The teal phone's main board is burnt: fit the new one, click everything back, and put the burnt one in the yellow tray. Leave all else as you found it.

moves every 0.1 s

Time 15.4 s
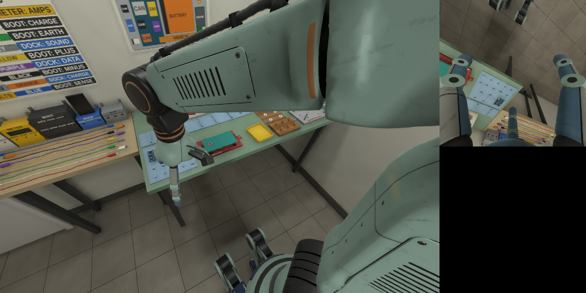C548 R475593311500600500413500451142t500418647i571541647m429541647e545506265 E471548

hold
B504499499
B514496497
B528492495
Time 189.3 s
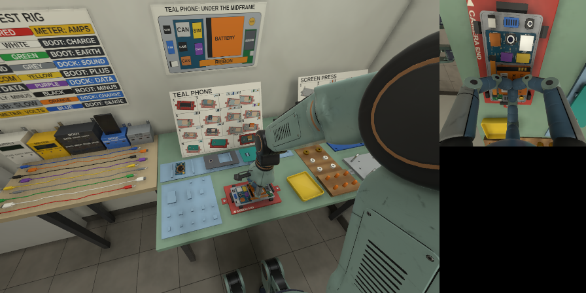C546 R536639332500600500521500598000t500491633i506503634m493504633e545513274 E486546

R500503500t500503500i498499499m502499500
R501503500t500503498i495497496m504498497
R502502501t500503497i494497496m505497496
R500502502t500504497i493496496m506497496
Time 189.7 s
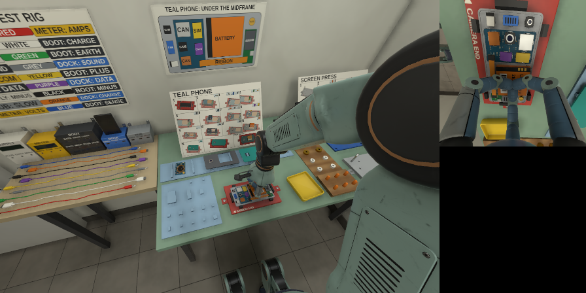C546 R537640333500600500521500598000t500492633i506503634m494504633e546513275 E486546

R498502502500501500500t500506496i491495494m508495495
R497502499t500507495i490494493m509495494
R497502497500501500500
R499502496
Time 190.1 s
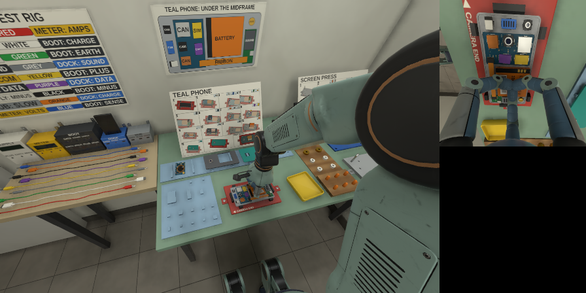C546 R536640332500600500522499597000t500492633i505504633m494503633e545513275 E486546

R502502496
R504501499500501500500
R504501502
R500502504
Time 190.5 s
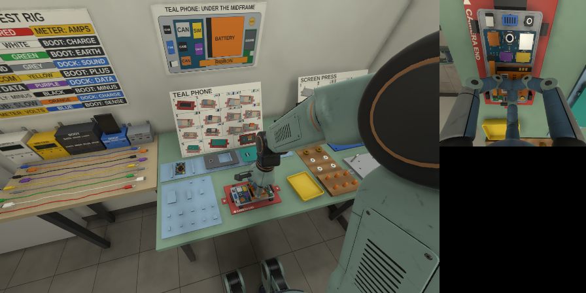C546 R537640332500600501523499597000t500492633i505503633m494503633e546513274 E486546

R497502503
R496501500500501500500
R497502497
R500502496499501500500
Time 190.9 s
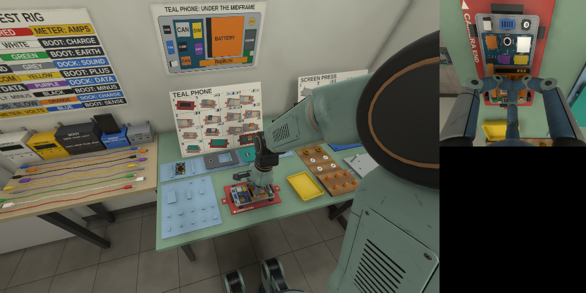C546 R536640332500600501524499597000t500492633i505504633m494503633e545513274 E486546

R503501496
R504502499500501500500
R503502502
R500502504
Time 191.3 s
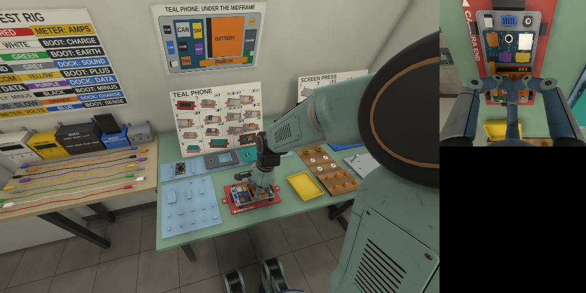C546 R537640332500600501525499597000t500492633i505503633m494503633e546513274 E486546

R497503504
R496503500500501500500
R497503497
R500504496499501500500
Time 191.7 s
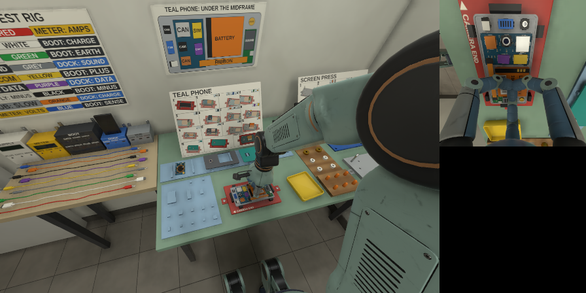C546 R536640332500600501526499596000t500492633i505504633m494503633e545513274 E486546

R502505496
R502506498
R501508500
R500511500
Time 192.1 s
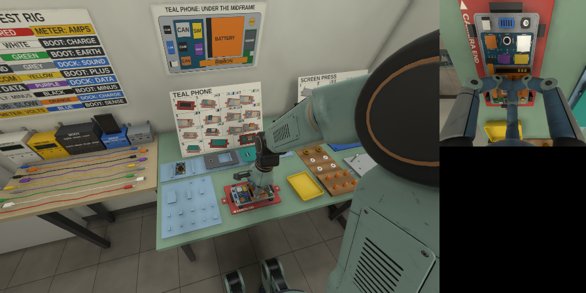C546 R536640333500600501527500596000t500492632i505503632m494503632e545513275 E486546

R500514500t500507496
hold
hold
R500506499
R500500499
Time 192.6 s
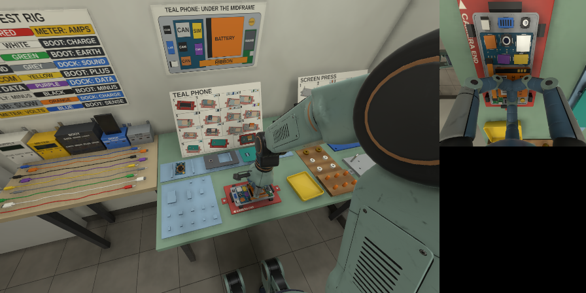C546 R536641333500600501527499596000t500492631i505503631m494502631e545513275 E486546

R500500499
Ri491495494
hold
R500501500
R500500500t500506496i492495494m508496495
R500496500t500499500i499500500m500501500
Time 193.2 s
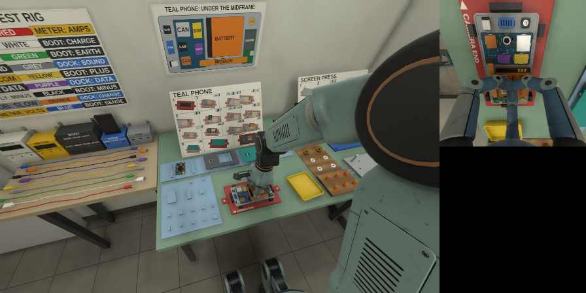C546 R536640332500600500527500596000t500492633i505503633m494503632e545513275 E486546

R501493500t500481508i516510508m484510508
R502492501500500498500t500471509i528517509m473517510
R504493502500500496500t500472507i528516508m474516508
R505495502499500495500
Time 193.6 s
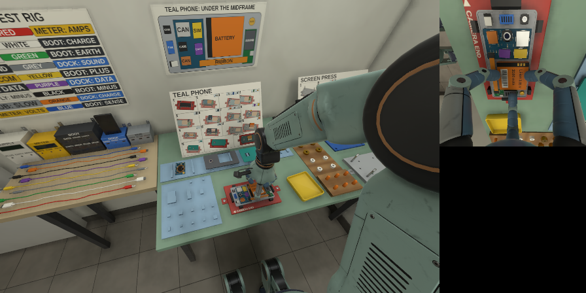C546 R538637333504600500527499596054t500465642i530517642m470517642e546513273 E486546

R505495502499500495500m492505501
R504495502499499496500
R504495501500499496500t500499500
R503497500500500497500t500498501
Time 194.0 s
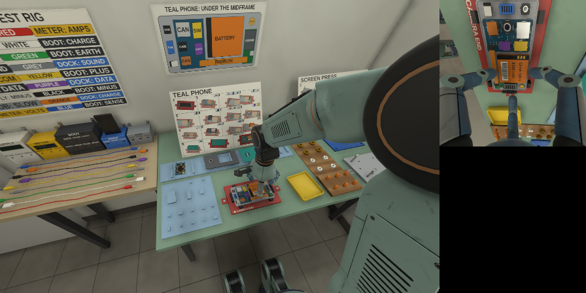C546 R540635333510599499526498597064t500461642i535520643m465520643e545512273 E486546

R501499500
hold
hold
hold
R499494500t500489504i510506504m490506504
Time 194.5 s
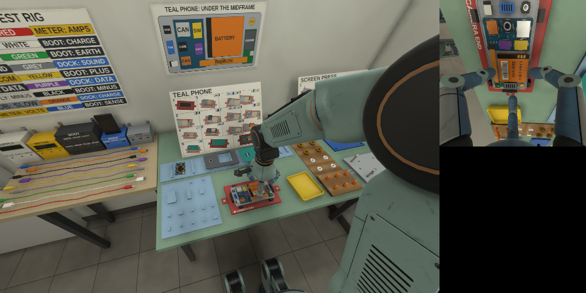C546 R540634333511599499526498596065t500459643i535520643m465520643e545512272 E486546

R497488502500502500500t500488504i511507504m489506504
R490488508500506501500
R482490515500510501500
R478495517501514501500
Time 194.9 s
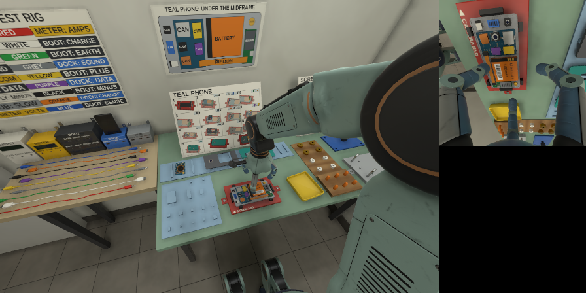C546 R534629338509600498537498593089t500448647i545527647m455526647e545512272 E486546

R478499517501517501500i501500500
R479500517501517502500
R480500517501517502500
R479500517502517502500
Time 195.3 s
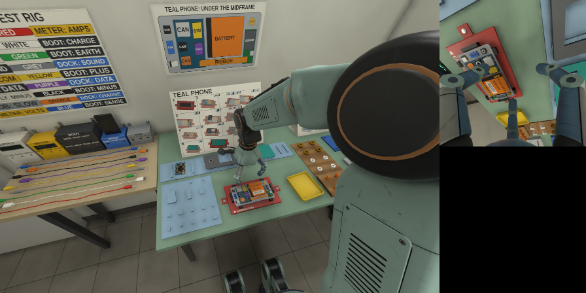C546 R526629344507600497557498582089t500447647i546526647m455526647e542516279 E486546

R478500517502518501500
R479500516501518501500
R479500517501517502500
R480500517502517502500
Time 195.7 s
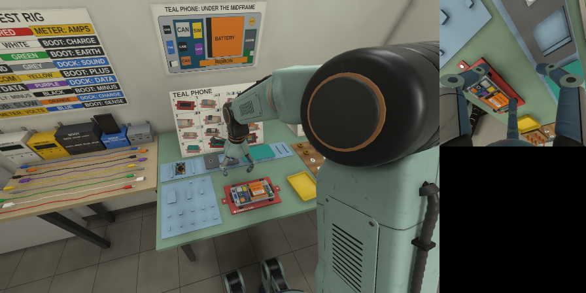C546 R515629352504600498579498561089t500447647i546526647m455526647e538519285 E486546

R479500517502517502500
R479500516501517502500
R479501516501517502500
R476501519501517501500
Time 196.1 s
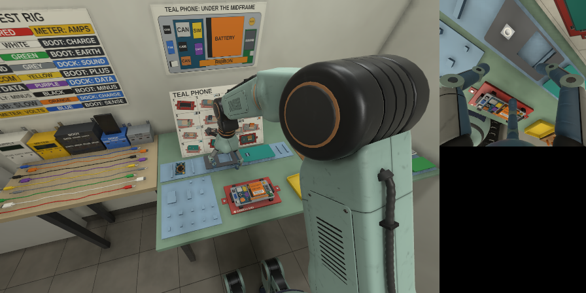C546 R506629360501600499593500538089t500447647i546526647m455526647e535523290 E486546

R473500521502516501500
R473502522501510501500
R475505519501504501500
R484509512
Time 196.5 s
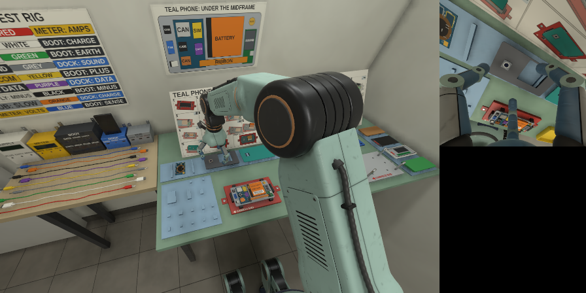C546 R494631368500600500597500525089t500447647i546526647m455526647e529531297 E486546

R494511505
R499507501
hold
R500500500
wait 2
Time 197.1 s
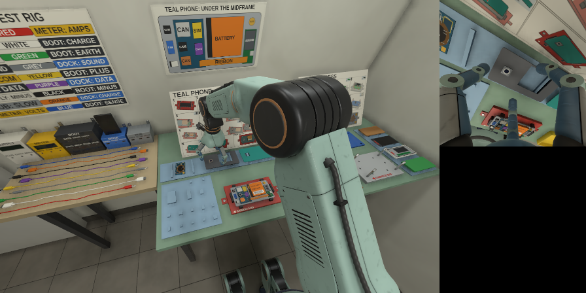C546 R493633369500600500597500525089t500447647i546526647m455526647e528533299 E486546

R501504500500501500500
R502508501
R502512501
R502513501
